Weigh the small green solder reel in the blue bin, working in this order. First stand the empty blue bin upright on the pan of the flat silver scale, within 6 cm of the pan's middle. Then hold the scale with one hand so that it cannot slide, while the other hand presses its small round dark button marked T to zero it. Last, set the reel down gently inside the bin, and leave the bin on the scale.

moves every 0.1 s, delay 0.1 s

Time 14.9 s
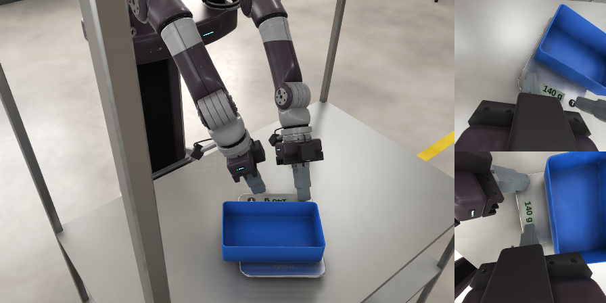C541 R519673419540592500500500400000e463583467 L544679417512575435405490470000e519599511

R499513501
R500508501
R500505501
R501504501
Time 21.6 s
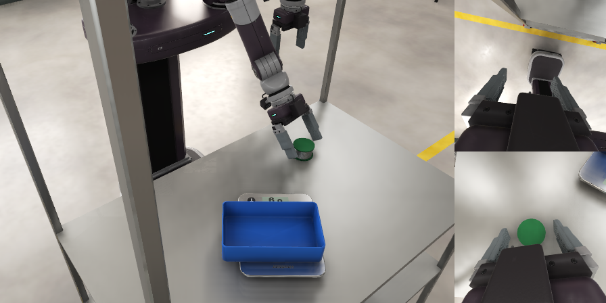C541 R551681464545578456430500429094e489576503 L544651540500600500421500439094e516535567

hold
hold
R499499500500500500460
R499499500500500500460
R499499500500500500460
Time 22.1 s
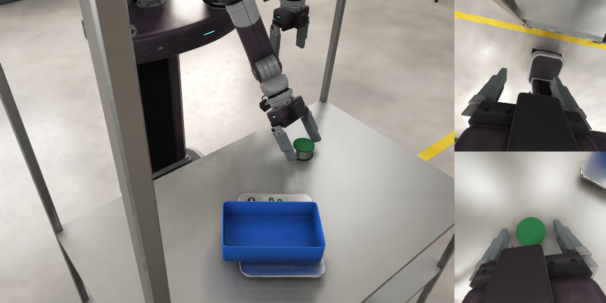C541 R551682464545578456430500429085e489578503 L544651540500600500421500439094e516535567

R499499500500500500460
R499499500500500500490
R499499500500500500490
R499498500500500500490
R499493500
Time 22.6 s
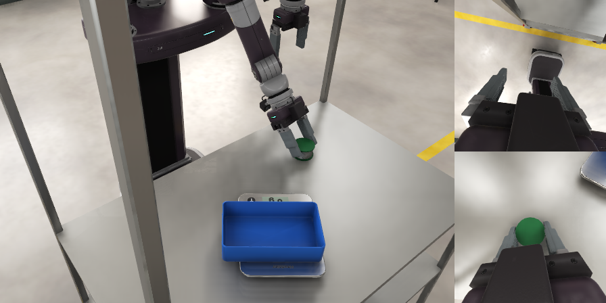C541 R551682464545578456430500429055e489578503 L544651540500600500421500439094e516535567

R499486500
R499474501
R498465501
R499460500
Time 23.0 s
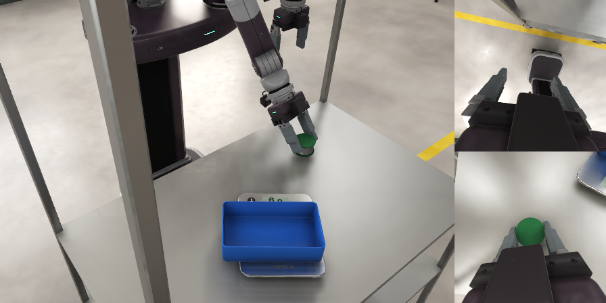C541 R551676464545578456430500429055e488573503 L544651540500600500421500439094e516535567

R499463500
R499471500
R499481500
R499491500
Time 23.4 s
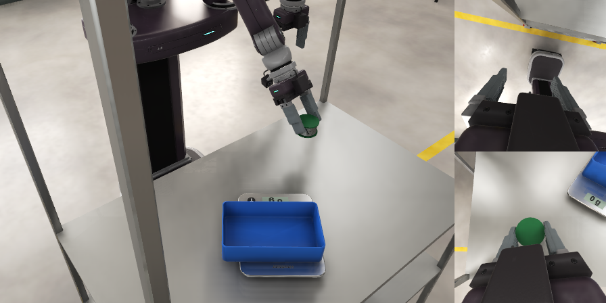C541 R551662464545578456430500429055e483562505 L544651540500600500421500439094e516535567

hold
hold
R496498495500502499500
R493497487499504499500
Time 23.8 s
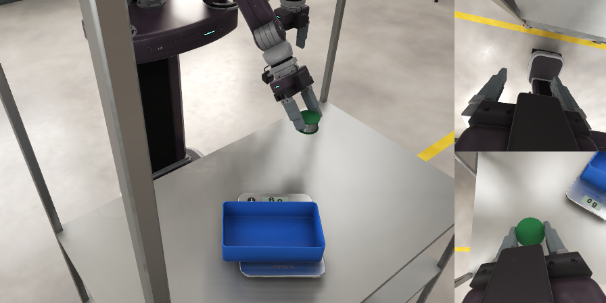C541 R551660464544578456430500429055e483561505 L544651540500600500421500439094e516535567

R488497474499507500500
R484498463500510500500
R480498455500512500500
R478497451500514500500
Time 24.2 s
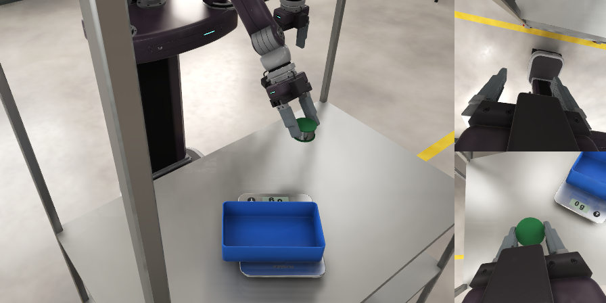C541 R547660454540578452423500436055e482562501 L544651540500600500421500439094e516535567

R477497449499515500500
R478497449499515499500
R478497449499514499500
R478496450499514500500
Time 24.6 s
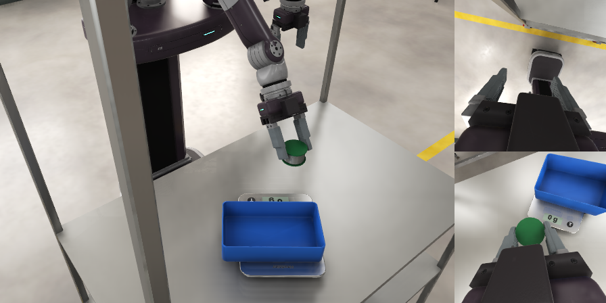C541 R538659432529578444411500454055e479565491 L544651540500600500421500439094e516535567

R477496450499514500500
R477496450499514500500
R478496449499515499500
R479498452499514499500
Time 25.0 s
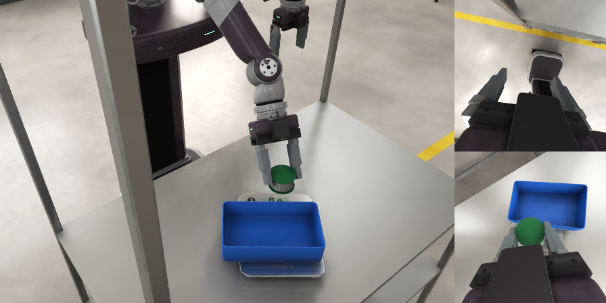C541 R529659410516578440404499474055e476572481 L544651540500600500421500439094e516535567

R483509462499511500500
R488521473499507500500
R494528486499504500500
R498529497
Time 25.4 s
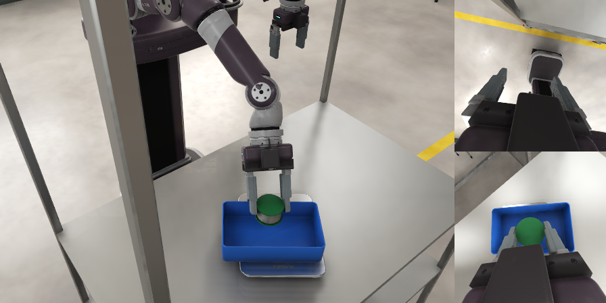C541 R522664393506578438400500490055e475586473 L544651540500600500421500439094e516535567

R500523501
R500515502
R500508502
R500506502
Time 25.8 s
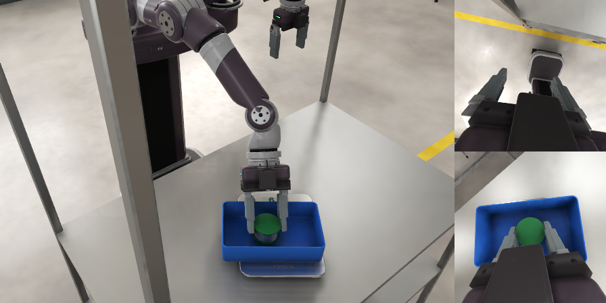C541 R521675391505578437400500491055e476595471 L544651540500600500421500439094e516535567

R500502501
hold
R499499501
hold
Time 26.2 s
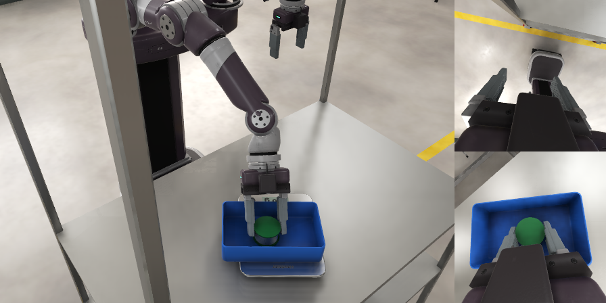C541 R521676392505578437400500491055e476597471 L544651540500600500421500439094e516535567

R499500501500500500517
hold
hold
hold
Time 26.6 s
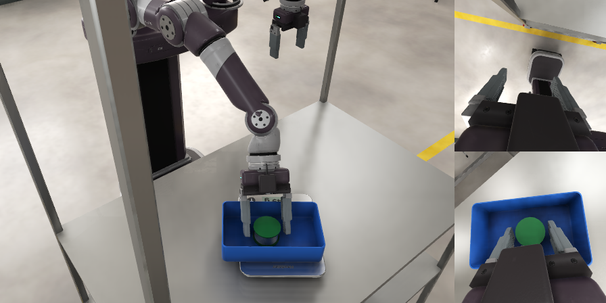C541 R521677392505578437400500491072e476597471 L544651540500600500421500439094e516535567

R499498501
R499493501
R499486501
R499474501
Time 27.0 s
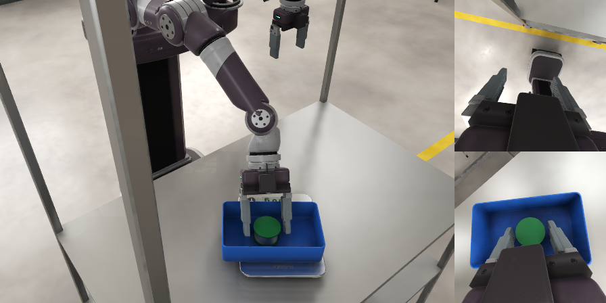C541 R521676392505578437400500491072e476596471 L544651540500600500421500439094e516535567

R499463501500500500505
R499453501
R498449501500500500517
R498451501
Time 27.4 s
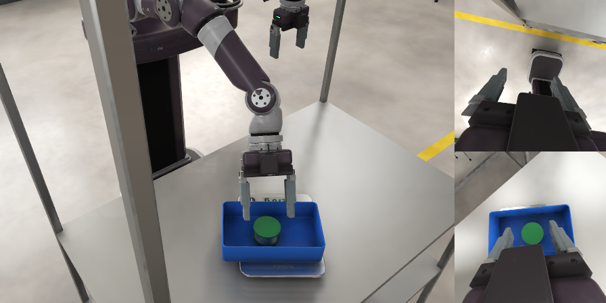C541 R521661392506578437400500491077e475585473 L544651540500600500421500439094e516535567

R498458501500501500505
R499469501
R500480500
R499490500
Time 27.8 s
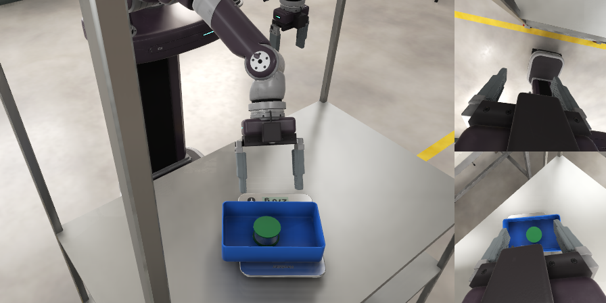C541 R521644392505577437400500491094e472575475 L544651540500600500421500439094e516535567

hold
R499499501
hold
hold
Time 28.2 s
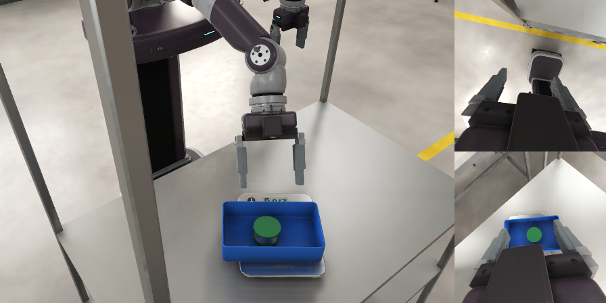C541 R521642392505578437400500491094e472574475 L544651540500600500421500439094e516535567

hold
hold
hold
hold
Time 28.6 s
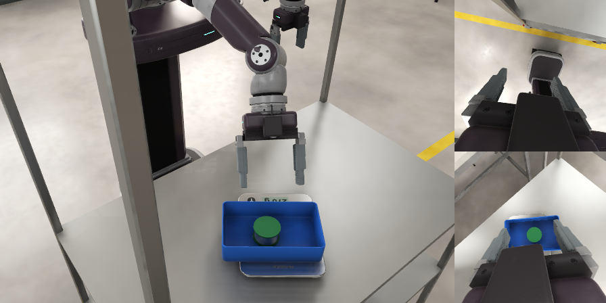C541 R521642392505578437400500492094e472574475 L544651540500600500421500439094e516535567

hold
hold
hold
hold
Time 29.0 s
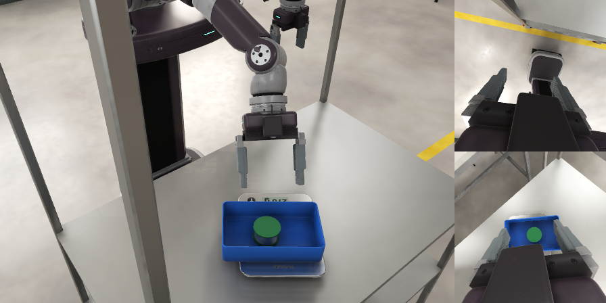C541 R521642392505578437400500492094e472574475 L544651540500600500421500439094e516535567

done
